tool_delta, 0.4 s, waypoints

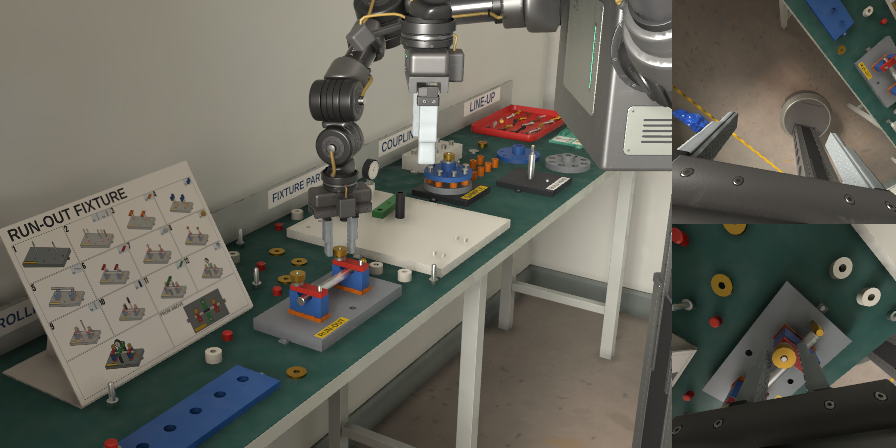R 6 700 1655, 0 100 0, 95 0 33, 34. L 110 339 1150, 0 100 0, 2 0 100, 110. Base. Camera 781, 0 37 93, 100 0 0

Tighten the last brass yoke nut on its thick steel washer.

R500501501500500404500 L500500500 B500500500
